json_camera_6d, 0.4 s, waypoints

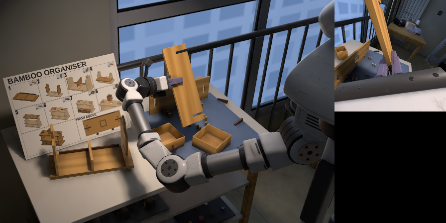R 39 -112 1605, 77 -19 61, 61 -7 -79, 8. Base. Camera 1081, 3 -82 -58
{"arm": {"position": [0.039, -0.112, 1.605], "rotation": [-0.194, -0.979, -0.058, 0.606, -0.073, -0.792], "gripper": 0.008}, "base": [0.000, 0.000, 0.000]}

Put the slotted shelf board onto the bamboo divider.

{"arm": {"position": [-0.048, -0.073, 1.539], "rotation": [-0.531, -0.845, 0.063, 0.634, -0.445, -0.632], "gripper": 0.000}, "base": [0.000, 0.000, 0.000]}
